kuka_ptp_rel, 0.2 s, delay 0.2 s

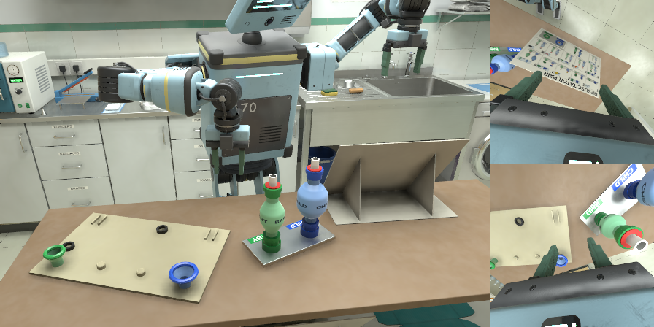R joints 116 44 -100 108 101 -87 84, 438 -203 255, 0 0 -100, 37 93 0, 56. L joints 8 129 22 105 133 -95 25, 340 391 461, 0 0 -100, 0 100 0, 110. Torso joints 504. Base. Camera 1298 -424 700, -86 27 -43, 30 95 -1

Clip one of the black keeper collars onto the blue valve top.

R: PTP_REL {A1 -1.95, A2 8.23, A3 -2.80, A4 5.46, A5 -4.72, A6 2.38, A7 -3.46}
R: GRIP(52.0)
